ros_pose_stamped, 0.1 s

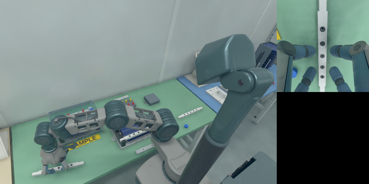R 383 495 46, 0 0 -100, -52 85 0, 45, tips 0 -32 157, 32 0 158, 0 32 157, -32 0 157. Base. Camera -150 453 921, 62 -45 -64, -52 -85 10
pose: {position: {x: 0.3834, y: 0.4952, z: 0.0462}, orientation: {x: -0.272, y: 0.962, z: -0.001, w: 0.002}}
gripper: {position: 0.0451}
thumb: {thumb_x: 0.0000, thumb_y: -0.0320, thumb_z: 0.1573}
index: {index_x: 0.0319, index_y: 0.0000, index_z: 0.1577}
middle: {middle_x: 0.0000, middle_y: 0.0321, middle_z: 0.1573}
ring: {ring_x: -0.0321, ring_y: 0.0000, ring_z: 0.1572}
base: {forward: 0.0000, left: 0.0000, turn_left: 0.000}

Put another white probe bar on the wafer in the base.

pose: {position: {x: 0.3845, y: 0.4951, z: 0.0355}, orientation: {x: -0.270, y: 0.963, z: -0.001, w: 0.002}}
gripper: {position: 0.0448}
thumb: {thumb_x: 0.0000, thumb_y: -0.0319, thumb_z: 0.1573}
index: {index_x: 0.0318, index_y: 0.0000, index_z: 0.1577}
middle: {middle_x: 0.0000, middle_y: 0.0318, middle_z: 0.1573}
ring: {ring_x: -0.0320, ring_y: 0.0000, ring_z: 0.1571}
